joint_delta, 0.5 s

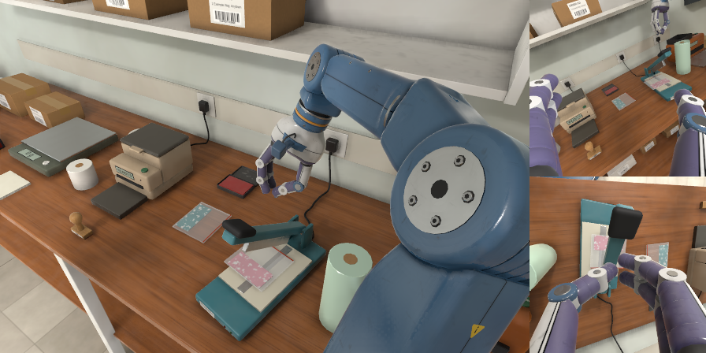R joints 172 28 89 -7 -76 -50, 511 -310 319, 11 35 -93, 68 65 32, 0, tips 0 -9 146, 12 8 147, -12 8 147. L joints 172 58 101 34 -60 -38, 542 256 357, 35 -93 -7, -87 -30 -38, 126, tips 0 75 145, 12 -74 147, -12 -74 147. Torso joints 679. Camera 26 -186 718, 78 -17 -60, -22 -98 0

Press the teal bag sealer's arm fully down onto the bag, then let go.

R494454559541563545499t500500500i500500500m500500500 L499499500501500499500
